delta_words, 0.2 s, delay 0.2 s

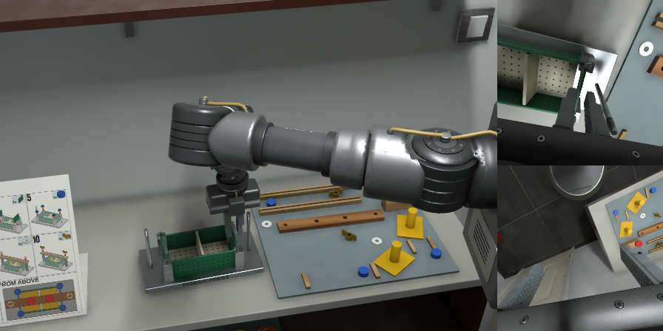R 604 615 1086, 0 100 0, -100 0 1, 110. L -41 979 1101, 0 100 0, 97 0 24, 14. Base. Camera 1066, 0 59 81, 100 1 0

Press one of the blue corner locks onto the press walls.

R right 0 L left 4 up 42 away 21 tipaway 0 B500500500
